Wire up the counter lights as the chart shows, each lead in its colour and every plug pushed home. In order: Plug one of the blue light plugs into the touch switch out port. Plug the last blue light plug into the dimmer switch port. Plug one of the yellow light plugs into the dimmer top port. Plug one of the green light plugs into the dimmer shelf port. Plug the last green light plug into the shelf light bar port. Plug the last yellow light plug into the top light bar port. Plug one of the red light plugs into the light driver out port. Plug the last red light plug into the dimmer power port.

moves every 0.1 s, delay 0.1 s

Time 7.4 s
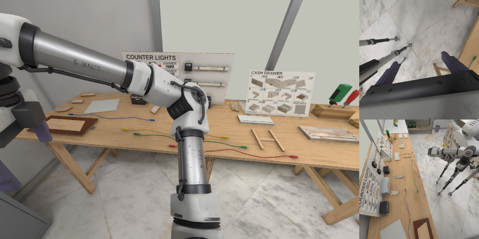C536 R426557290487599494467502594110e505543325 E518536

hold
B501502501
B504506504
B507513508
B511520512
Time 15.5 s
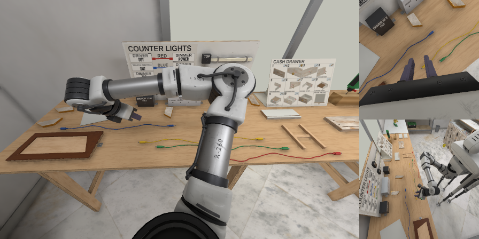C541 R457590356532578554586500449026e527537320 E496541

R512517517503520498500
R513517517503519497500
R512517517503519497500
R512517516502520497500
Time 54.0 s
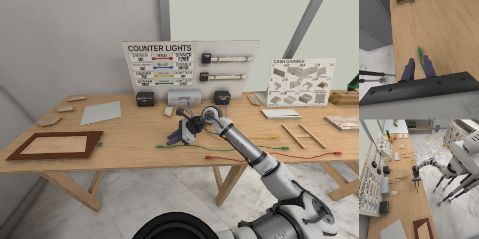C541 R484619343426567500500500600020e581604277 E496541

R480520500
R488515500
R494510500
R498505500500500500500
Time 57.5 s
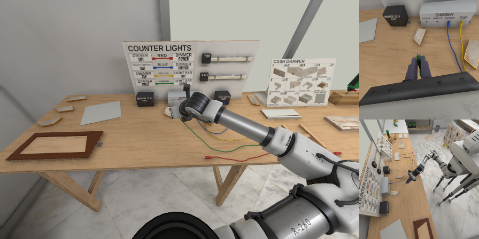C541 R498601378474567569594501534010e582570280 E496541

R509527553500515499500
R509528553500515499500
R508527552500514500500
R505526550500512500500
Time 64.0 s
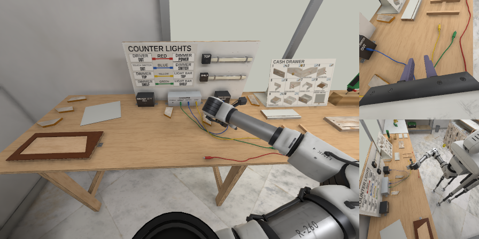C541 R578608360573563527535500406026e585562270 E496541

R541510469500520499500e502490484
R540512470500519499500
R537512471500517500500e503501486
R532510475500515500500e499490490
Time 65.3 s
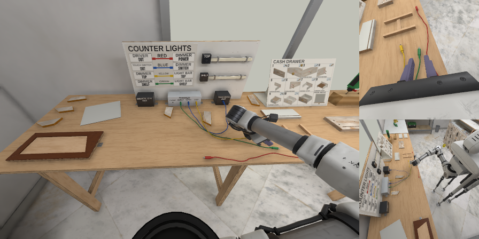C541 R603615343579562496495500400022e586559262 E496541

R528520501499508500500
R524522500500506500500
R517521499
R510515499
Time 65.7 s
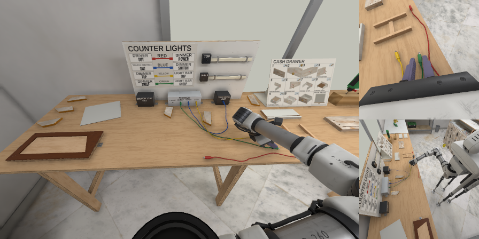C541 R612624343578562489487499401019e587564265 E496541

R506509499
R502504500
hold
hold
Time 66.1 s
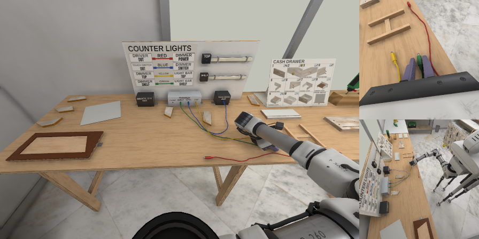C541 R614626343578562489487500401019e587565265 E496541

R500502500500500500481
hold
hold
hold
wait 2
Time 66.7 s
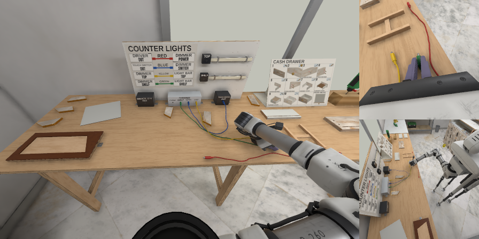C541 R614626343578561489487499401010e587566265 E496541

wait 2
R499494501500499501500
R497486502500497501500
R494476503501493500500
R489471504501488500500
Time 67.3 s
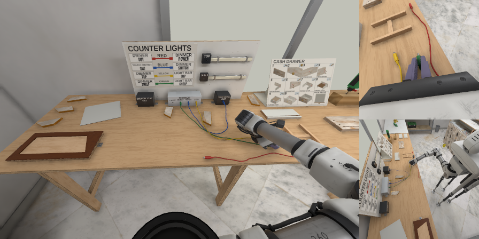C541 R612619344578562495494500400010e587562263 E496541

R483472506500484500500
R478477507500482500500
R472482508500481500500
R469484508500481500500
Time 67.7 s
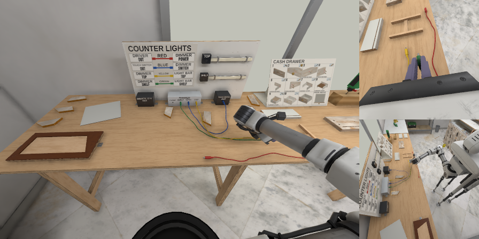C541 R603611346577562513517500401010e586555255 E496541

R467485508500481500500
R467486507500481500500
R466487507500481500500
R466487507500481500500e503508487
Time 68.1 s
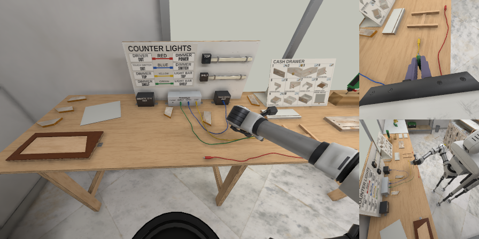C541 R587604350570562536546500411010e585551249 E496541

R466487508500480500500e504512487
R467487508500481500500
R466486507500481500500
R465486507500481500500
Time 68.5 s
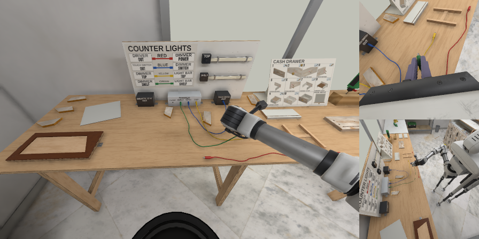C541 R574599352559562552567499426010e586553245 E496541

R465487508500480500500
R466487510500481501500
R470488518500482501500
R474490527501483500500e500499514
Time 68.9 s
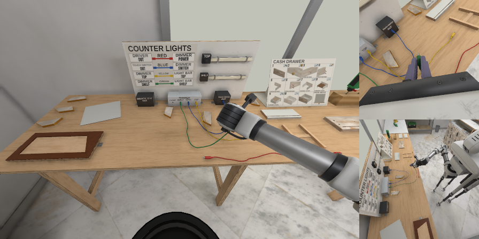C541 R559593359540562567586500449010e586554244 E496541

R478492539501485500500
R482493547500486500500
R484495553500487501500
R485495555501487500500
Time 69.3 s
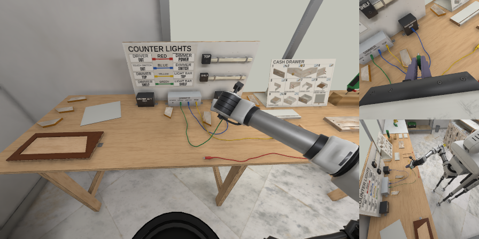C541 R552591376527563573594500465010e585554257 E496541

R485494555501487500500e493503540
R485494554500487500500
R486494555500487500500
R486495555501487500500
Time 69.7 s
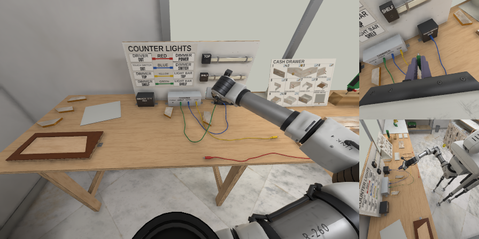C541 R545588402511563577599500486010e582556275 E496541

R487495555501488500500
R488496554501489500500
R491497552501491500500
R494499547501493500500
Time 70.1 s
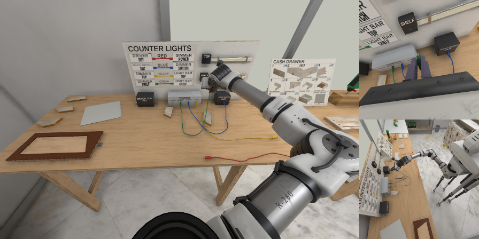C541 R540587422500562578600500500010e574560293 E496541

R497500539500496500500
R499500530
R500500520
R500500512
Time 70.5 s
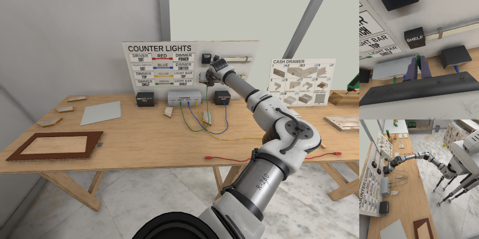C541 R539587435497562578600500504010e567563304 E496541

R500500506
hold
hold
hold
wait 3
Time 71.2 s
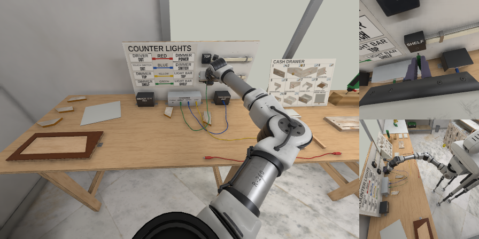C541 R539587437497562578600500504010e566563305 E496541

hold
R500500505
R500499510501499501500
R499499512
R500500510
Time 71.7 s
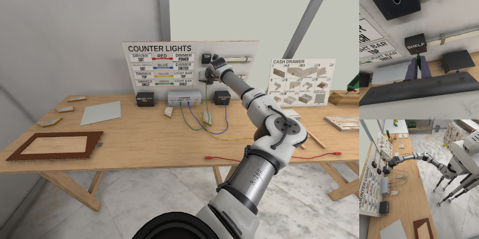C541 R539587440496562579600501505010e564564307 E496541

hold
R500500502
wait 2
R500500502
R500500504
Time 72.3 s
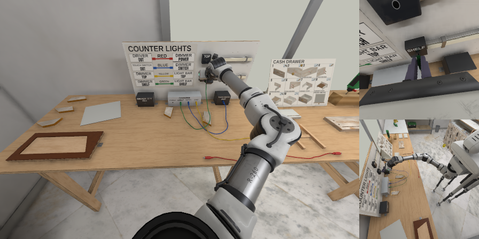C541 R539586441496562579600501505010e562564309 E496541

R500500506
R500500507
R500500508
R500500510
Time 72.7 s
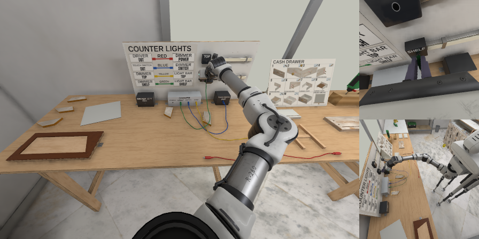C541 R539586443496562578600501505010e561564310 E496541

R500500509
R500500506
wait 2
R500500502
R500501498
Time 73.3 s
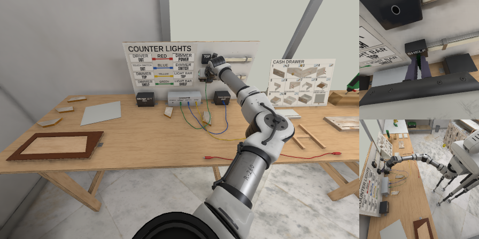C541 R539586443496562578600501505010e561564311 E496541

R500501497
hold
R500500498
hold
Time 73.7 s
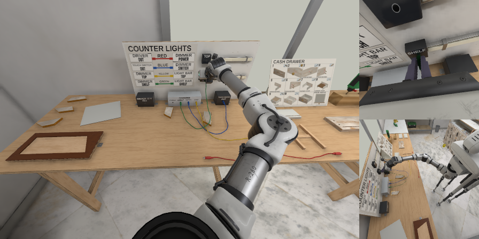C541 R539586443496561579600501505010e561565310 E496541

R500500498499500500516
R500501498
R500501499
hold
hold
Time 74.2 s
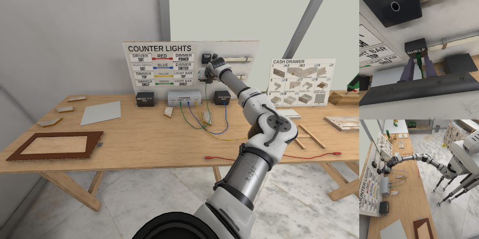C541 R539587443496561579600501505026e561565310 E496541

hold
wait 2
R500497494
R501493486500502499500
R503488476500505499500
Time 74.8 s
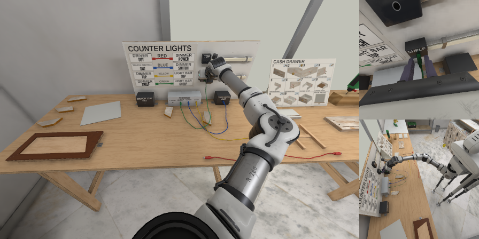C541 R539585440497562579600500504026e563563307 E496541

R506486469500508500500
R511488463500511500500
R517492461500515500500
R524498461499517500500
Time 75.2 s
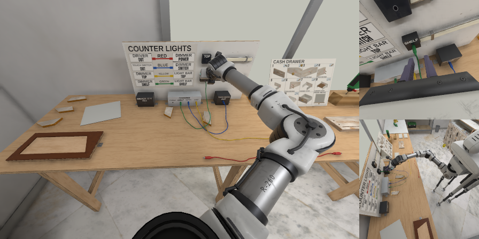C541 R543581425510561579599500488026e570555296 E496541

R530503462499518500500
R535508463500519500500
R537509464500519500500
R538510464500519500500
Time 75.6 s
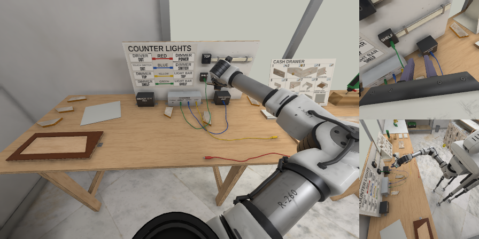C541 R557583410530561573592500462026e576551284 E496541

R538511464499520500500
R538511463499520500500e510503479
R537511463500519500500e511512482
R537512463500519500500e510510482
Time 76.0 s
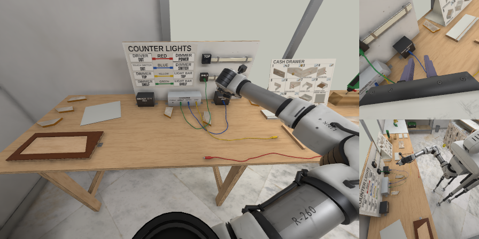C541 R575588392551561561576500435026e580553275 E496541

R537512463500520500500
R535514464500520499500
R534518465499519500500
R532523467499519500500
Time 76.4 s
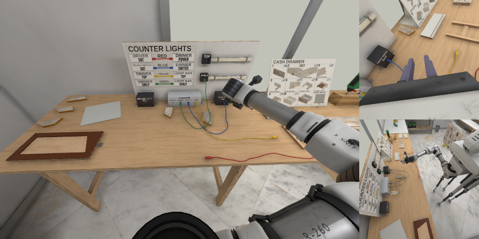C541 R588593379565560546558500419026e583555268 E496541

R530527468500520500500
R529530468500519499500
R528530470500518500500
R524527473500517500500e502506498
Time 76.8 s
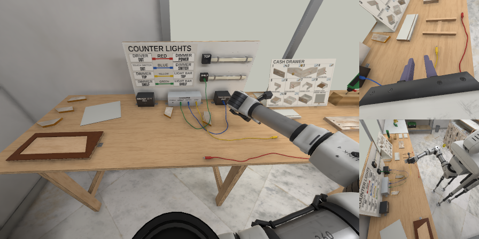C541 R600605366575560527534500406026e585559265 E496541

R521524476499515500500e500501500
R516518482499512500500
R511512488500508500500
R505506494
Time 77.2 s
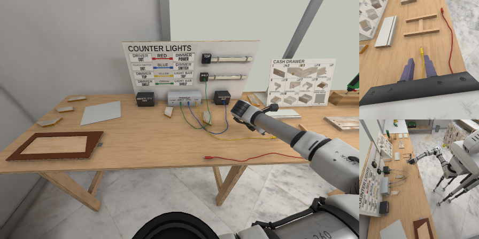C541 R608613357579560513516500401026e586560265 E496541

hold
R500500500
R500500500
R501501500500500500494
R507505501
R514510503
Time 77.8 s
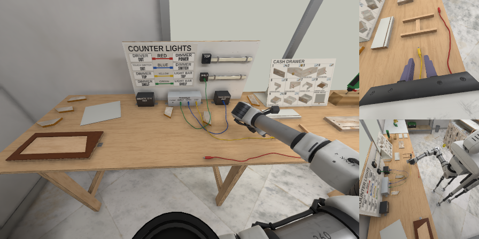C541 R608614357579560513516500401025e586561265 E496541

R523517504500499500500
R529522505
R527522504500499500500
R519519504
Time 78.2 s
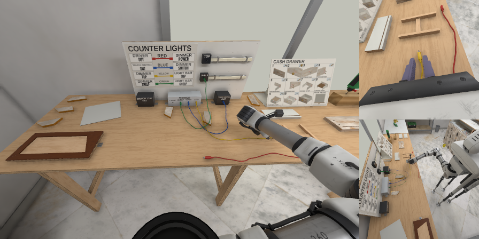C541 R618621359579560513517500401020e587566265 E496541

R511514502
R505510501
R502505500
hold
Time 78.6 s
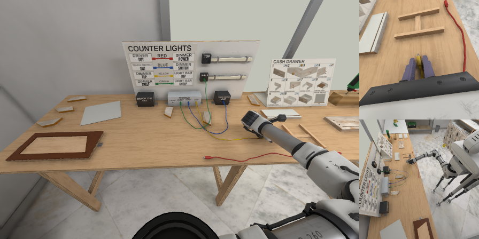C541 R623626360579560514517500402021e587569265 E496541

hold
R500501500500500500480
hold
hold
hold
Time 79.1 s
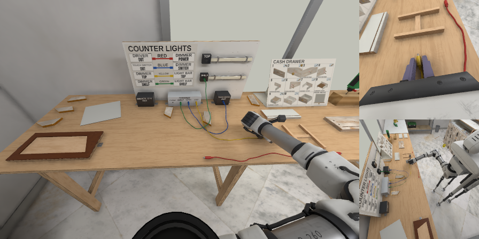C541 R623626360579560514517500402011e587569265 E496541

hold
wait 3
R498493502500498501500
R496484502500496501500
R491472502500493500500
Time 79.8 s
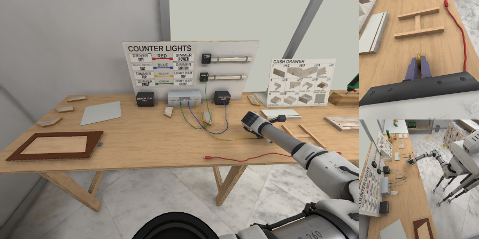C541 R622623360578560516520500402011e587567264 E496541

R485465503500489500500
R476463505500485500500
R470465505500483500500e497475480
R464468505500481500500
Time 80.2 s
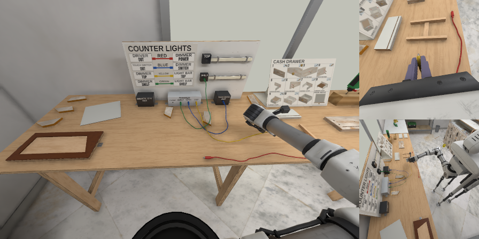C541 R614611362574560528536500407011e587558257 E496541

R461469506500481500500
R460470506500481500500
R460471506500480500500
R459471506500480500500e502503484
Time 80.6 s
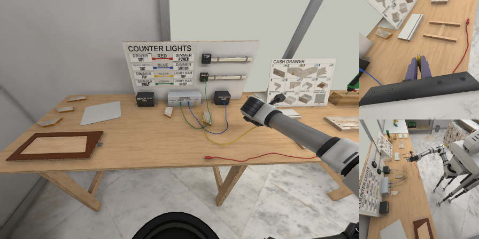C541 R596596364562560550563499423011e585551249 E496541

R459470506501481500500e503507487
R460471505501481501500
R460471506500480500500
R460471509500481500500
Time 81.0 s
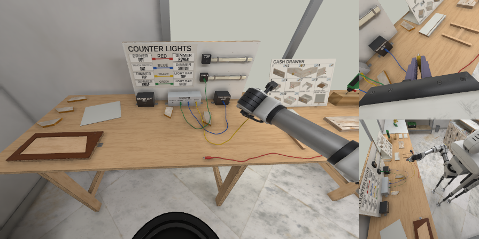C541 R578584366545560566583500444011e585552244 E496541

R461473514500482500500
R465477524500484500500
R469479534500486500500
R472482542500487501500
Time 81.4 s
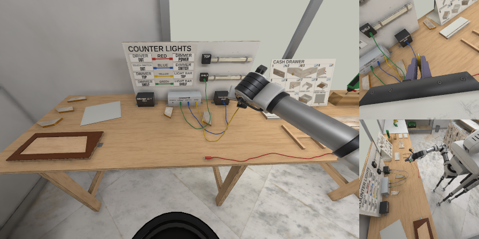C541 R565575374530560574593499462011e584549251 E496541

R474483547500488501500
R475484549501488500500
R475484549501488500500
R475484549501489500500
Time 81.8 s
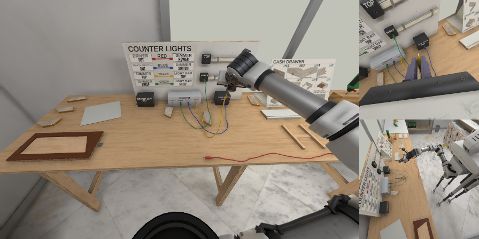C541 R554568393516561578598500480011e581549270 E496541

R476484549501489500500
R477486549500489500500
R480488550500490500500
R485491549501492500500
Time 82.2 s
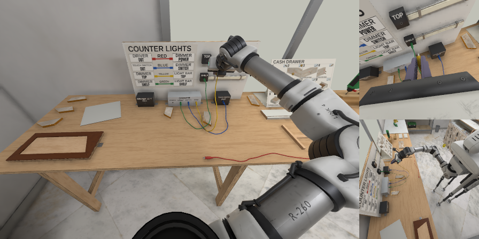C541 R542561417502561579600500498011e572550290 E496541

R490495546501494500500
R495499539501496499500
R498501530
R501500520
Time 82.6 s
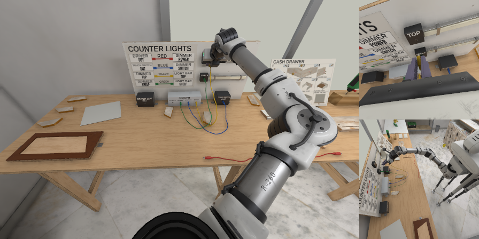C541 R539559433496560580600500505011e563552304 E496541

R502500512
R501500506
hold
hold
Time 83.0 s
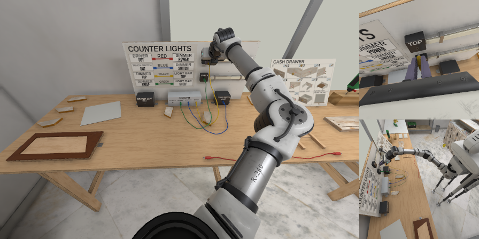C541 R539559437497560580600500504011e560553307 E496541

hold
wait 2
R501500500
hold
R501500500
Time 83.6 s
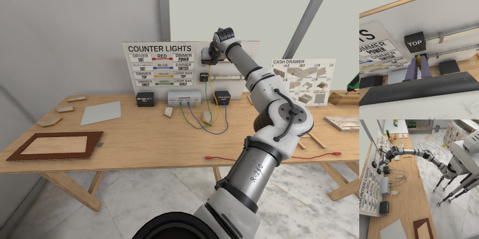C541 R539559437497560580600499504011e560553307 E496541

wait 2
R500500503
R499500507500500501500
R498500509
R498500510
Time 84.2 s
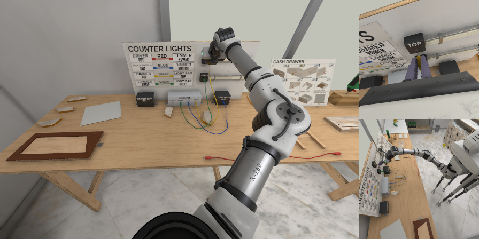C541 R539559439496560580600500504011e558553309 E496541

R499500508
R499500506
hold
hold
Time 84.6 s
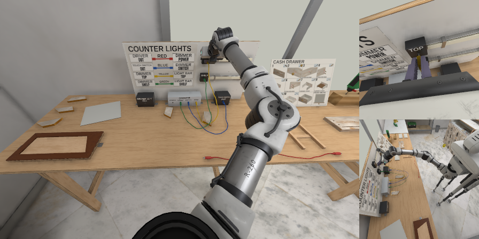C541 R539559442496560580600500504011e556553311 E496541

hold
R501500502
R500500504
R500500506
R500500508
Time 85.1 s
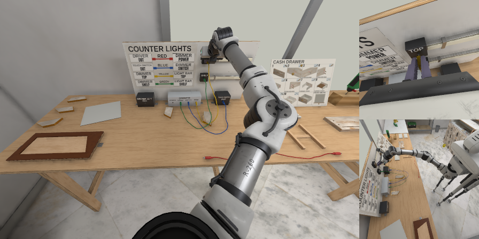C541 R539559442496561579600500504011e555553312 E496541

R500501508
R500501509501500500500
R500501508
hold
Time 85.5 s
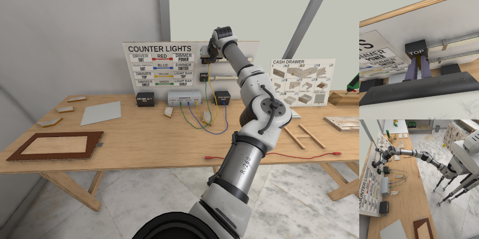C541 R539559444496561579600501505011e553553314 E496541

hold
R500501502
R500501498
hold
R500501498
